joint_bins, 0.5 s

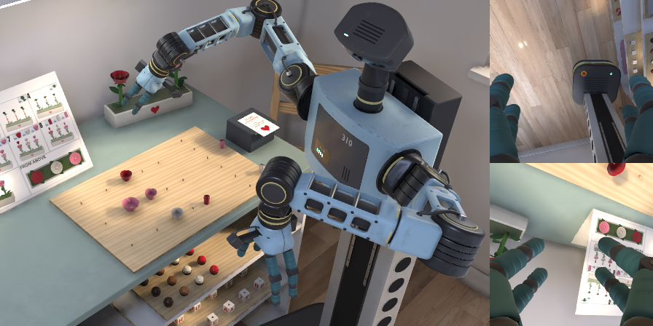R joints 47 109 -46 119 -106 74 159, 407 -539 1034, 33 -39 -86, 76 65 -1, 53, tips 18 -35 131, 19 35 131, -19 35 131, -19 -35 131. L joints 125 53 -106 103 -67 98 -42, 447 233 1110, 0 0 -100, 0 -100 0, 112, tips 19 66 131, 19 -66 131, -19 -66 131, -19 66 131. Torso joints 690. Base. Camera 960 917 2012, -43 -67 -61, -87 49 8

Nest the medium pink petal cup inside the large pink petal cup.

115 58 143 138 85 154 130 121 128 128 128 128 128 128 128 128 128 128 128 128 128 128 128 128 128 128 128 255 128 128 128 128 128 128 128 128 128 128 128 128 128 128 128 128
